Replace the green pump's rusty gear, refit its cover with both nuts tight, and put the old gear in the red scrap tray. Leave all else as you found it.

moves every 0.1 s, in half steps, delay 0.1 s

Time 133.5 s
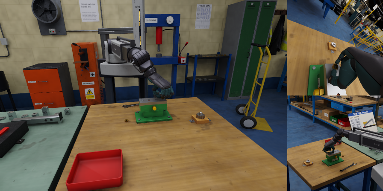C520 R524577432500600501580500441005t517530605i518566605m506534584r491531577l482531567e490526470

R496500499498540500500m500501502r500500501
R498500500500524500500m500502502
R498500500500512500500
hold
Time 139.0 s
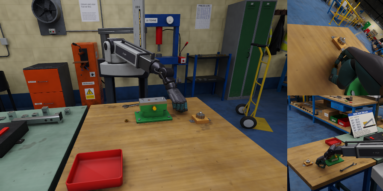C520 R548602443500600500547500412000t518534604i519561605m507533573r492529567l483531559e516546485

R498500500
hold
Rt499502499i501495498m500500499r500501498
hold
Rt499501500i500497499r500500499
Rt501500500i499500500m500500501r500499501
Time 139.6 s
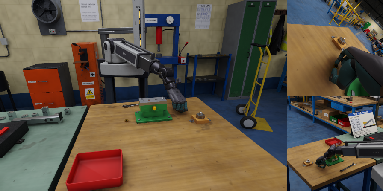C520 R548602443500600500547500412000t517534604i519561605m507533573r492529566l483531558e516546485

Rt501499500i500501500m500500501
Rt501499499i500501500
Rt500499499i500501500
Rt500498499i500502500r500500499
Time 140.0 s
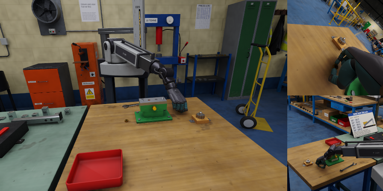C520 R548602443500600500547500412001t518532604i519563605m507533574r492528568l483531559e516546485

Rt500496500i500504501
Ri499505501
Rt500498500
hold
